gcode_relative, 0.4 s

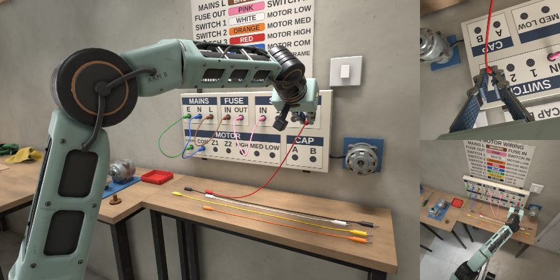R 697 -205 278, 87 -1 -50, 1 100 0, 11. Base. Camera -86 -352 412, 83 50 -23, 50 -86 -6

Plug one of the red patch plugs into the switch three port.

G91 G1 X12.7 Y-1.2 Z1.1 A0.0 B0.0 C0.5 S0.0
